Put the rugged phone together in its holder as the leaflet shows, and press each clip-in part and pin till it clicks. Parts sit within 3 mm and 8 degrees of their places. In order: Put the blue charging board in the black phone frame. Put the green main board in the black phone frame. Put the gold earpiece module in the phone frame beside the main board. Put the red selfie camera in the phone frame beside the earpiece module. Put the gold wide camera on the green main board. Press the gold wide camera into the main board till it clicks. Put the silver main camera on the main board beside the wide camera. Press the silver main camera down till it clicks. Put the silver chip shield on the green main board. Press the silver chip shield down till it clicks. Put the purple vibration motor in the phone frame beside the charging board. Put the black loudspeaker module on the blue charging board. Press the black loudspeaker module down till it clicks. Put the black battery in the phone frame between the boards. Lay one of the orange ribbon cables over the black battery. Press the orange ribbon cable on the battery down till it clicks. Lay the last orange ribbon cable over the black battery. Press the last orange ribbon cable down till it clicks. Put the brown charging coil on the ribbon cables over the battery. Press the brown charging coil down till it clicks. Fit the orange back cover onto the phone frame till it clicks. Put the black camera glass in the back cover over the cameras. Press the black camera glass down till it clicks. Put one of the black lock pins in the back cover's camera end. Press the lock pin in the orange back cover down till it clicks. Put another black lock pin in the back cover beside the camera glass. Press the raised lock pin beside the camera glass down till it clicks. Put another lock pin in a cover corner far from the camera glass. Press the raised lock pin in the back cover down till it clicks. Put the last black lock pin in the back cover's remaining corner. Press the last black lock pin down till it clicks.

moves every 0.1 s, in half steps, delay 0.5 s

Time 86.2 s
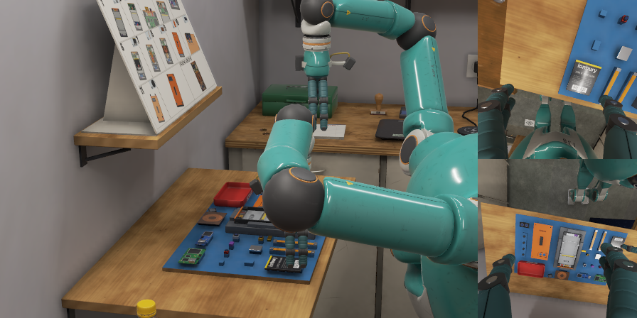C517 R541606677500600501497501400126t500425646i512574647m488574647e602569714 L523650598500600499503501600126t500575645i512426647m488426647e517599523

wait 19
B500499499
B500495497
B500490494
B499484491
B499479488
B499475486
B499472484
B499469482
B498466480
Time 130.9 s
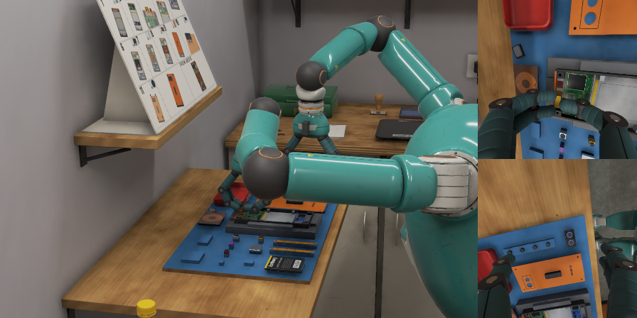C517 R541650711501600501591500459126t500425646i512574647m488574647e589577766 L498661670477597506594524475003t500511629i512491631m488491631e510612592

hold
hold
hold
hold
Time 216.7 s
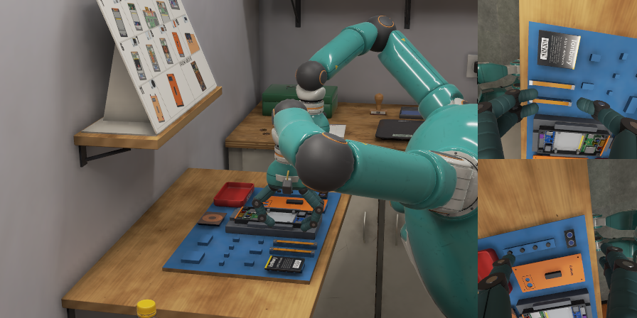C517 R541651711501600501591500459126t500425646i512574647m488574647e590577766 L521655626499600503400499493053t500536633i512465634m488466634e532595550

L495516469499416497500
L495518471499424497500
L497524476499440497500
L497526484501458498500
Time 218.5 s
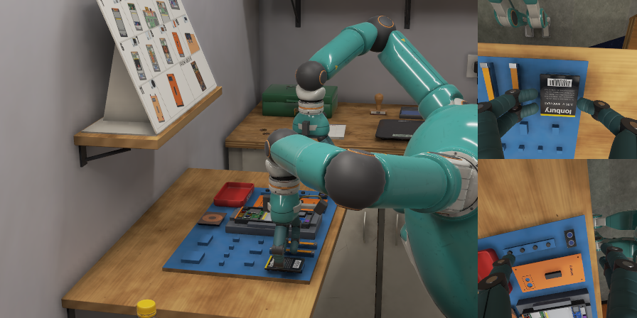C517 R541650711501600501591500459126t500425646i512574647m488574647e590577766 L519665612501600502474502404053t500536633i512465634m488466634e542598540

L501496498497584501500
L500498500497586501500e499494502
L500500500499586502500
L500498500500588500500
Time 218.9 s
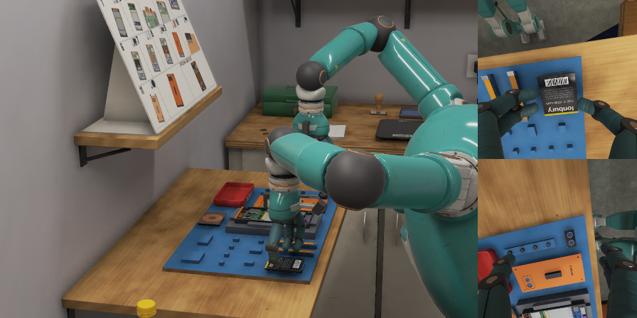C517 R541650711501600501591500459126t500425646i512574647m488574647e590577766 L519664612500600502446502416053t500536633i512465634m488466634e542598540

L501498498498588499500
L500500500497586501500
L500500500497586501500
L500500500498588499500
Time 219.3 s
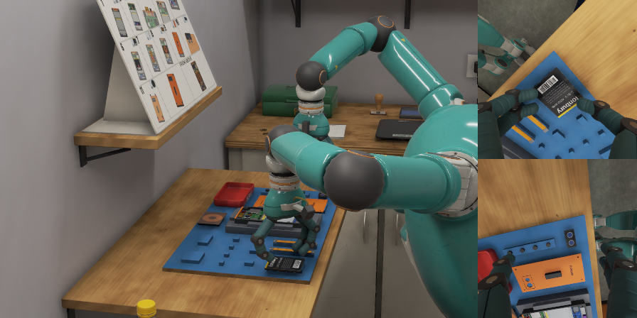C517 R541651711501600501591500459126t500425646i512574647m488574647e590578766 L519663612500600500407500464053t500536633i512465634m488466634e541597540

L500498500498588499500e499494502
L500500500498586499500
L500500500498586499500
L501502498499588497500
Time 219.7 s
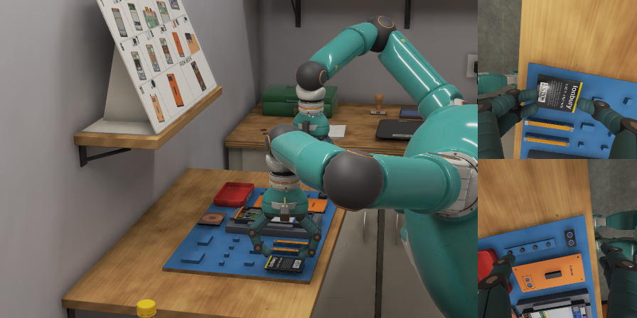C517 R541650711501600501591500459126t500425646i512574647m488574647e590578766 L519663612500600499404500527053t500536633i512465634m488466634e541598541

L498500499499586497500
L500500500498582499500
L500500500498574499500
L501500498499560497500
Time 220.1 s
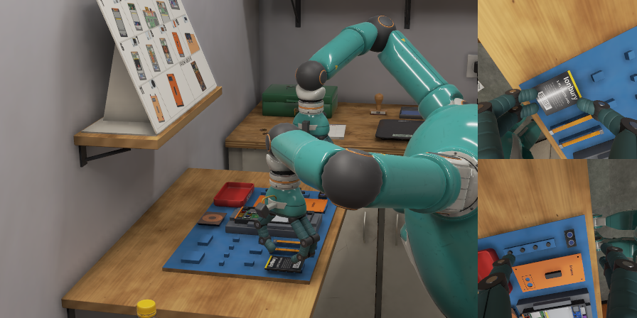C517 R541650711501600501591500459126t500425646i512574647m488574647e590577766 L519663612500600498447502585053t500536633i512465634m488466634e540598541

L500500500501544498500
L500506500500524500500
L500512500e500496500
L500510500
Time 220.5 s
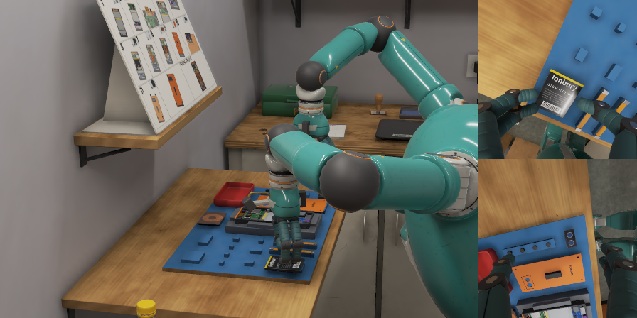C517 R541651711501600501591500459126t500425646i512574647m488574647e590577766 L519663612500600497505503600053t500536633i512465634m488466634e540599541

L500506500
hold
hold
hold
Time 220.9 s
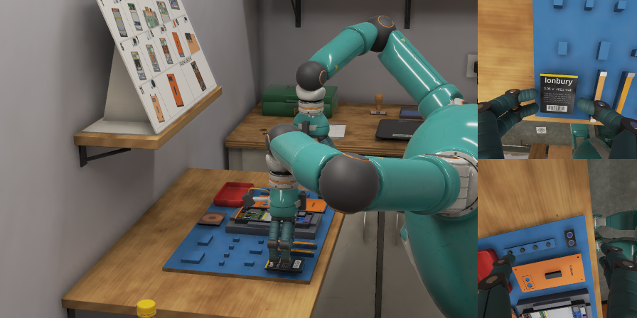C517 R541650711501600501591500459126t500425646i512574647m488574647e590577766 L519664612500600497526503596053t500536633i512465634m488466634e539599541

hold
hold
L500504500
L500508500502500501500
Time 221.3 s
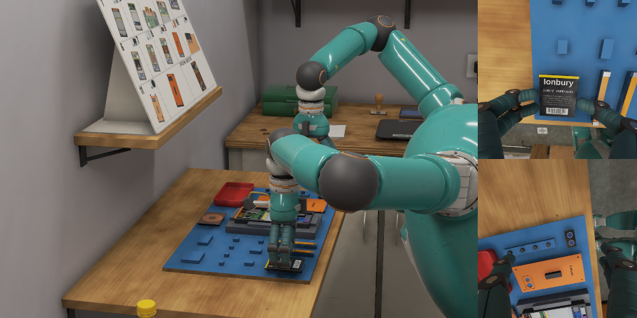C517 R541651711501600501591500459126t500425646i512574647m488574647e590577766 L519665612500600497526503597053t500536633i512465634m488466634e539599541

L500508500
L500508500
L500506500
L500504500
hold
Lt500497499i500505497m500505497
Lt500500501
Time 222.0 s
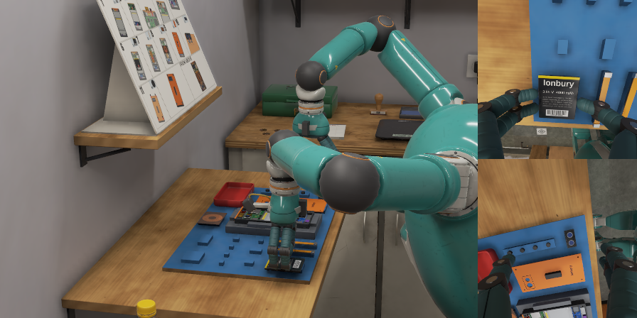C517 R541650711501600501591500459126t500425646i512574647m488574647e590577766 L519666612500600498526502597053t500536633i512465634m488466634e540599541

Li500505497m500499500
Lt500498500i500499500m500499500
Lt500495499i500501500m500501500
hold
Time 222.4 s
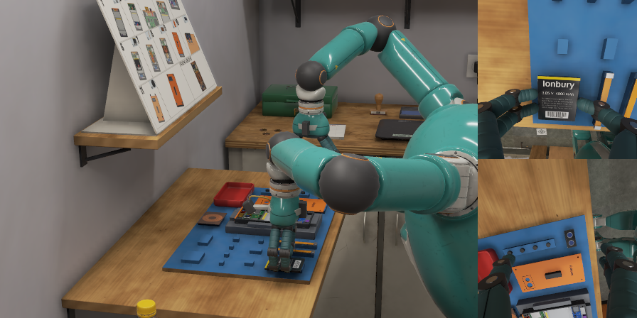C517 R541650711501600501591500459126t500425646i512574647m488574647e590577766 L519667612500600498526502597051t500535632i512468632m488468633e540600541

Lt500496498i500503499m500503499
hold
hold
L500498500
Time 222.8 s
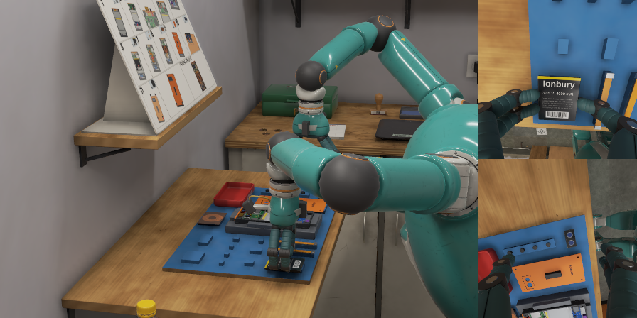C517 R541651711501600501591500459126t500425646i512574647m488574647e590577766 L519667612500600498526502597050t500534633i512467632m488468632e540600541

L499492502
L499476510t500495498i500504498m500504498
L501460523
L500454552
L499458582t500493498i500506498m500506498
L499468602e432482590
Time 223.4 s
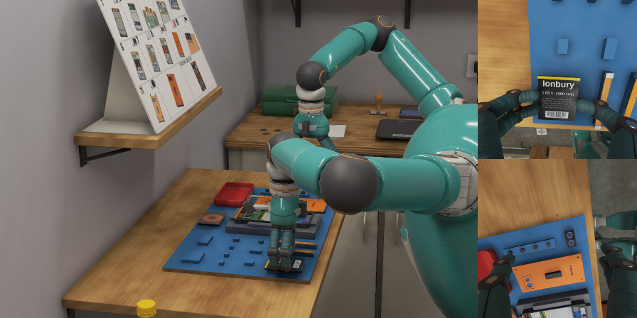C517 R541651711501600501591500459126t500425646i512574647m488574647e590577766 L519666612500600498526502597049t500534632i512468632m488468632e540599541

L500478613e435476605
L500488618
L500496618
L498504611
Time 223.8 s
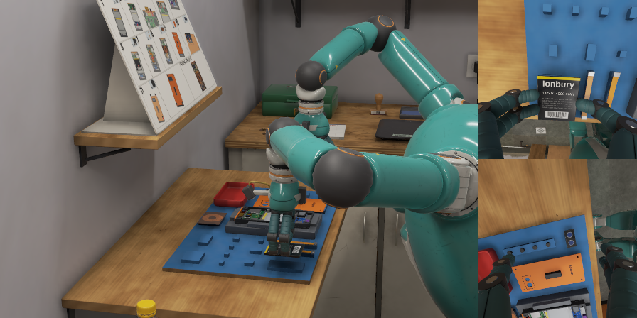C517 R541650711501600501591500459126t500425646i512574647m488574647e590577766 L519657622500600498526502597049t500534632i512468631m488468631e532597550

L500508601
L500514578
L500520554500500500500e489504553
L500520527
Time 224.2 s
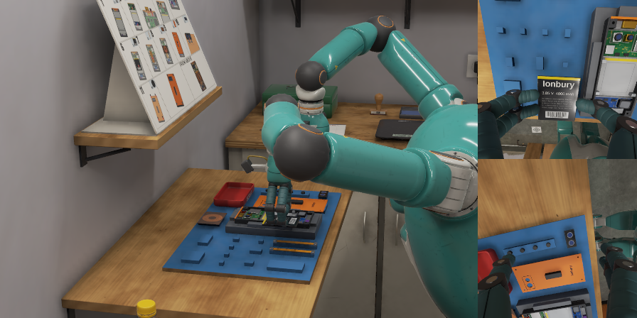C517 R541650711501600501591500459126t500425646i512574647m488574647e590577766 L519654647500600497526503597049t500534632i512468631m488468631e519594574

L499514508
L500510500
L499506497
hold
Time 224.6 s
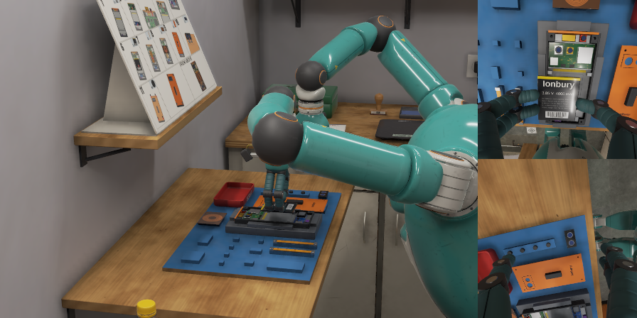C517 R541650711501600501591500459126t500425646i512574647m488574647e590577766 L519658665500600496526504597049t500534632i512468631m488468631e514595592

hold
hold
hold
hold
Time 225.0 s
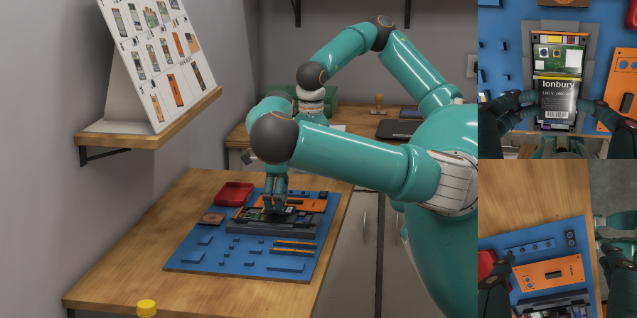C517 R541651711501600501591500459126t500425646i512574647m488574647e590577766 L519660666500600497526503597049t500534632i512468631m488468631e514596593

L501502498502500501500
L501504498
L501506498
hold
L500502500
hold
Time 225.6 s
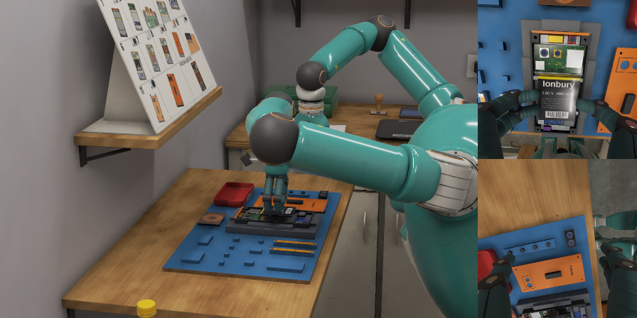C517 R541651711501600501591500459126t500425646i512574647m488574647e590577766 L519660665499600497526503597049t500534632i512468631m488468631e514596592

hold
hold
hold
L500502500t500492497i500505499
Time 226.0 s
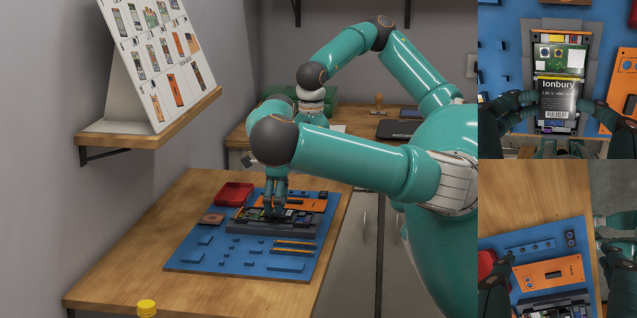C517 R541650711501600501591500459126t500425646i512574647m488574647e590577766 L519661665499600498526503597049t500534632i512468631m488468631e513596592

L500504500
L500506500
hold
L500502500
Lt500494498i500504500m500505499
Lt500498500i500501500m500502500
L500498500t500501501i500499501m500499501
L500496500t500502503i500498503m500498503
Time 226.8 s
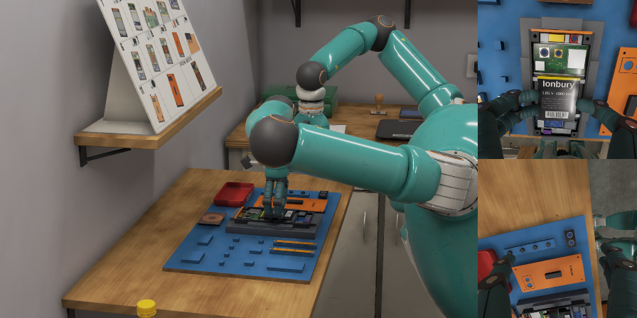C517 R541651711501600501591500459126t500425646i512574647m488574647e590577766 L519662665499600498526503597049t500534632i512468631m488468631e513597592

L500496500t500502502
Li500498502
Lm500499501
hold
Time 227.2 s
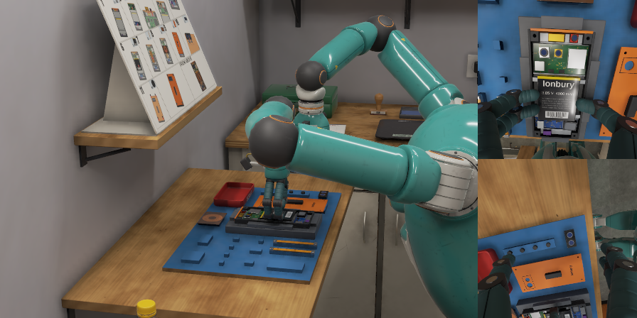C517 R541651711501600501591500459126t500425646i512574647m488574647e590577766 L519662665499600498526503597049t500534632i512468632m488468632e513597592

hold
hold
L502494494500484500500t500491495i500508496m500508496
L504488489502466501500t500488495i500512496m500512496
L505486485502448501500i500511497
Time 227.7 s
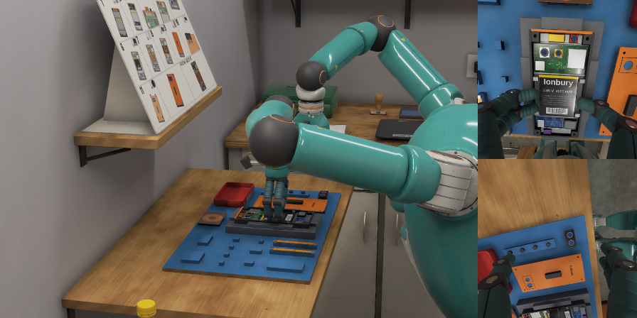C517 R541651711501600501591500459126t500425646i512574647m488574647e590577766 L519662665499600498526503597054t500536634i512465635m488465635e513597592

L506488481502432501500i500510499m500509499
L505492477500422500500t500495500i500505500m500506499e512478476
L507494473500416500500t500494501i500505500m500506500e513478473
L508496473502412501500t500497500i500505500m500505500e513482473
L506498475503412499500t500498500i500505500m500505500e513484471
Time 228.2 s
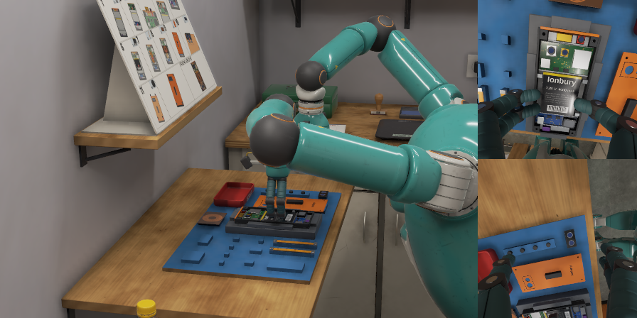C517 R541650711501600501591500459126t500425646i512574647m488574647e590577766 L519660663499600498503502600034t500526630i512475631m488475631e514595589

L506498475501412498500t500498500
L508498473501412498500t500497500
L508498473502412501500t500500499i500502499m500502499
L508502473501412498500t500496497i500504498m500504498
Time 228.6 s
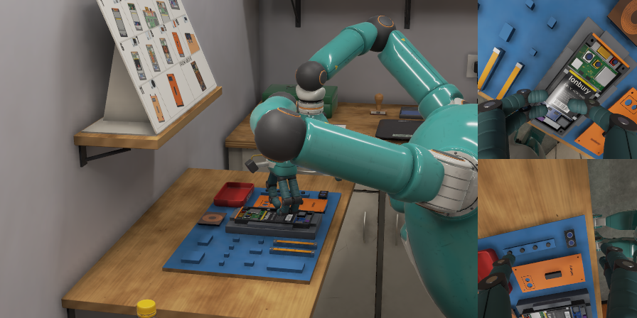C517 R541650711501600501591500459126t500425646i512574647m488574647e590577766 L521658658499600499451501587022t500520630i512481631m488481631e517591584

L506502475501414498500t500499499i500501499m500501499e514488475
L506502475501412498500t500498501i500499501m500499501e517484474
L508504475501412498500i500498501e517486474
L508506473501412498500m500498501e516490476
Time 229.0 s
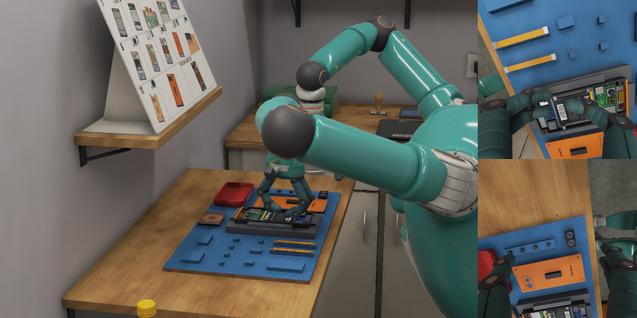C517 R541650711501600501591500459126t500425646i512574647m488574647e590577766 L523658652500600500405500531016t500518630i512485631m488485631e520588577

L507506473501412496500
L506506475501414496500
L507512477501418498500
L505514478501426498500
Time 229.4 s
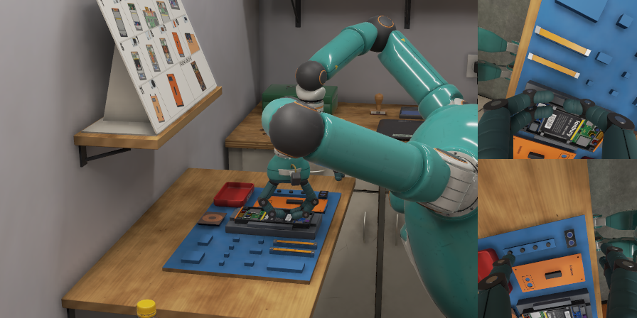C517 R541651711501600501591500459126t500425646i512574647m488574647e590577766 L524658647500600501405501467013t500516629i512486630m488486630e523586572

L504518482501440498500e509498484
L504520487501458498500
L502518494501478498500
L501516498
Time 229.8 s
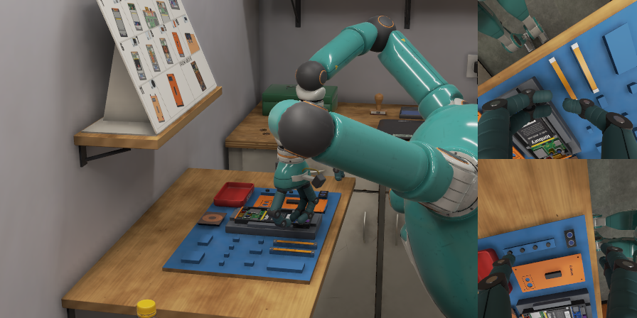C517 R541650711501600501591500459126t500425646i512574647m488574647e590577766 L526660641501600502444502417014t500516630i512485631m488485631e526585566

L500510500500498500500
L500506500
hold
L500502500
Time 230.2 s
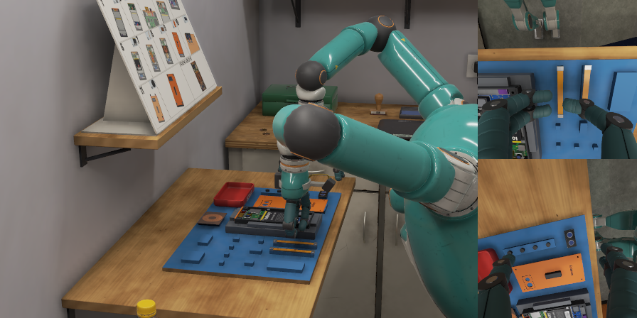C517 R541650711501600501591500459126t500425646i512574647m488574647e590577766 L526664638501600503474503404014t500516630i512485631m488485631e527586564

hold
hold
hold
L501504498
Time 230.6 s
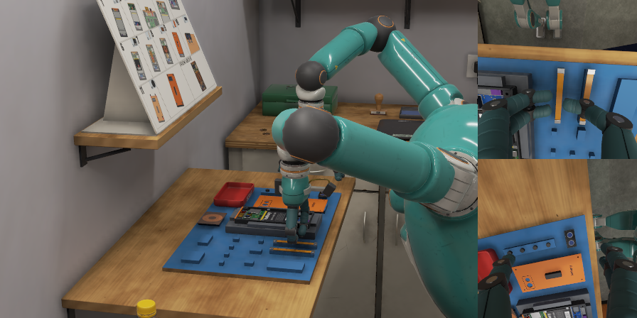C517 R541651711501600501591500459126t500425646i512574647m488574647e590577766 L526666638501600503475503403014t500516630i512485631m488485631e527586564

L499508497497502501500
L499508497
L498508499
L500506500
L500504500
hold
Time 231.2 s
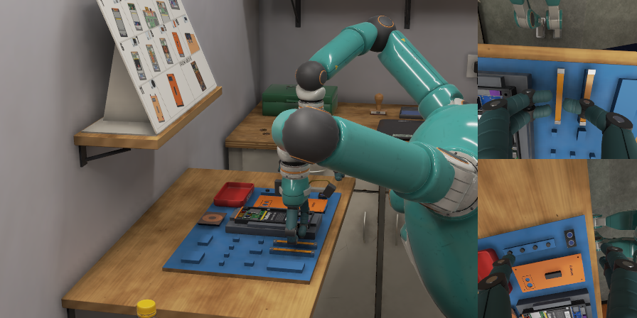C517 R541650711501600501591500459126t500425646i512574647m488574647e590577766 L526667638501600502474502403014t500516630i512485631m488485631e526586564

hold
Lt500495500i500504500m500504500
Li500505500m500505500
Lt500495500i500505500m500505500
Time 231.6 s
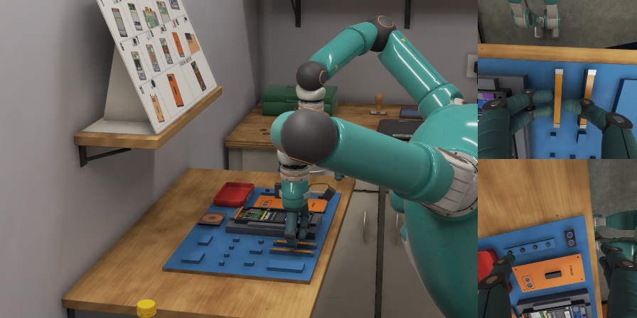C517 R541650711501600501591500459126t500425646i512574647m488574647e590577766 L526668638501600502474502404013t500516630i512485631m488485631e526587565

Lt500496500i500505500m500505500
Lt500496500i500505500m500505500
Lt500500499i500501499m500501499
Li500501498
hold
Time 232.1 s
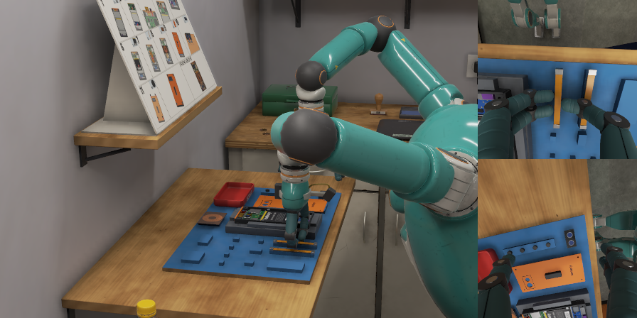C517 R541651711501600501591500459126t500425646i512574647m488574647e590577766 L526668638501600502474502404005t500511630i512489631m488490631e526587565

Lt500498499i500502500m500502500
Lm500502500
hold
hold
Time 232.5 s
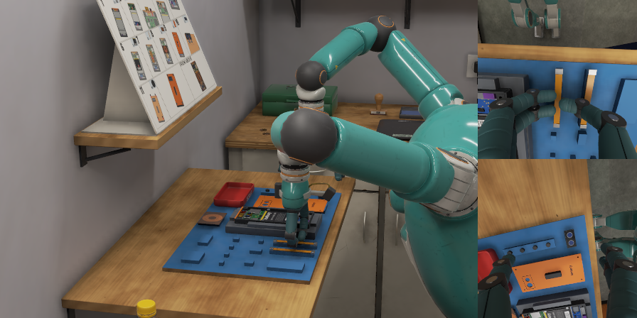C517 R541651711501600501591500459126t500425646i512574647m488574647e590577766 L526668638501600502474502404003t500511629i512491630m488491630e526587565

L501498498
L500492500
L497474510
L495458523
L490456551
L482464578498500499500
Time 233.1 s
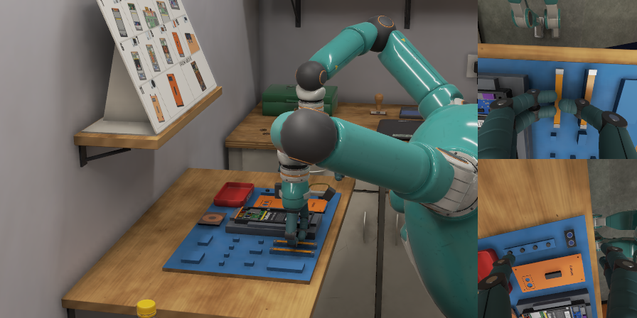C517 R541651711501600501591500459126t500425646i512574647m488574647e590577766 L526668637501600502474502404001t500510629i512492631m488492631e526587565

L475478597497500501500e474478601
L477492598497500501500
L482504578
L487514555500502500500
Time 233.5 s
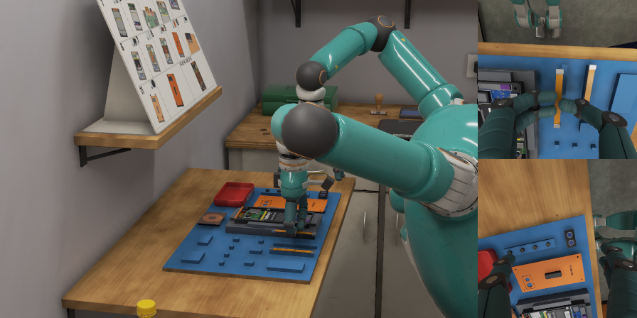C517 R541650711501600501591500459126t500425646i512574647m488574647e590577766 L525660643501600502474502403001t500510629i512492631m488492631e525584569

L493516529
L497514510
L500510500
L501506498
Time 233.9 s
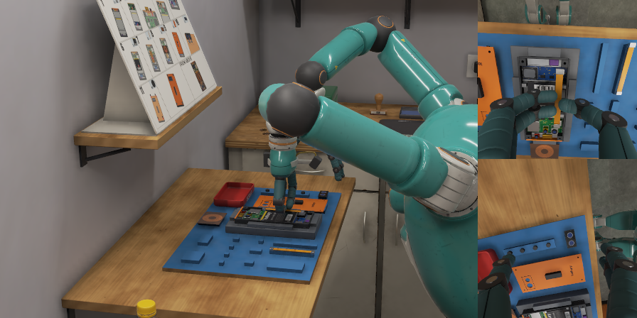C517 R541651711501600501591500459126t500425646i512574647m488574647e590577766 L520658662500600499474499403001t500510629i512492631m488492631e520581589

hold
L500502500
hold
hold
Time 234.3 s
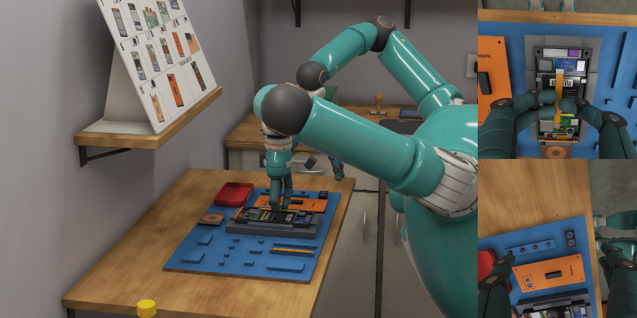C517 R541650711501600501591500459126t500425646i512574647m488574647e590577766 L519661666500600500473500404001t500510629i512492631m488492631e519583594

hold
L500504500500498500500
L497508501500496500500
L497510501
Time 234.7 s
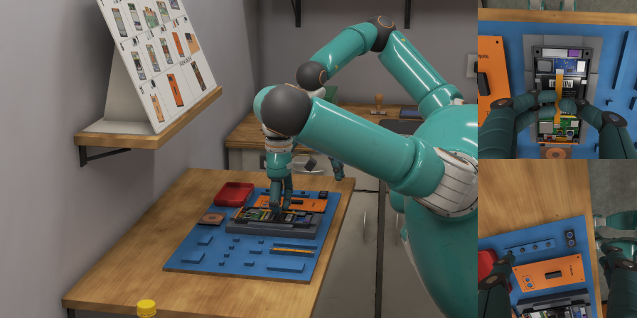C517 R541650711501600501591500459126t500425646i512574647m488574647e590577766 L519661666500600500473500404001t500510629i512492631m488492631e519583594

L498510499
hold
Lt500499500i500501499
Lm500501500
Lt500501500i500499500m500499500
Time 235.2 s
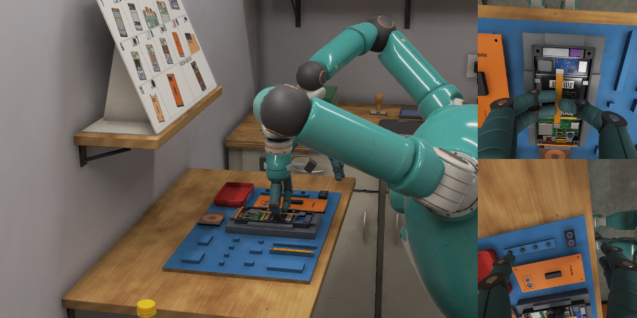C517 R541651711501600501591500459126t500425646i512574647m488574647e590577766 L519663666500600500475500403001t500510629i512492631m488492631e518584594

Lt500503500i500497500m500497500
hold
Li500497500m500497500
hold
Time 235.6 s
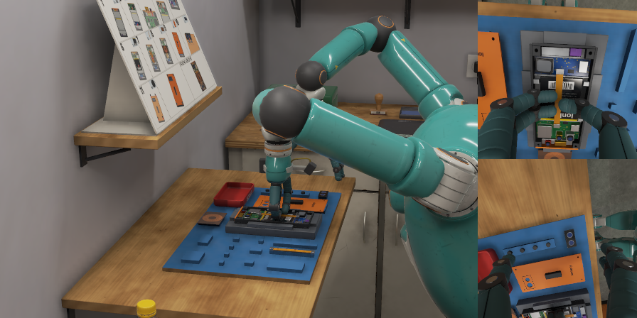C517 R541650711501600501591500459126t500425646i512574647m488574647e590577766 L519664666500600500475500403001t500510629i512492631m488492631e518584594

L501500498
hold
L499500497
L499500497
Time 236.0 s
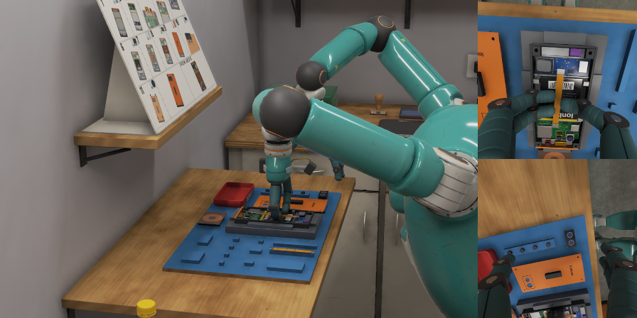C517 R541650711501600501591500459126t500425646i512574647m488574647e590577766 L519664666500600500475500403007t500513629i512489631m488489631e518584594

L499500496
hold
hold
hold
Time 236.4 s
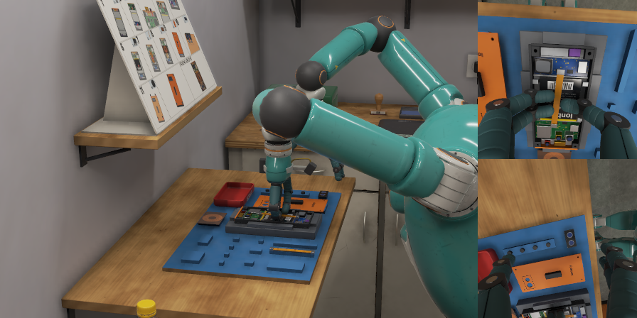C517 R541650711501600501591500459126t500425646i512574647m488574647e590577766 L519663666500600500475500403008t500513629i512488631m488488631e518584593

L499500502
L501500503t500502500i500498500m500498500
L501500504
L501500504
L501498503
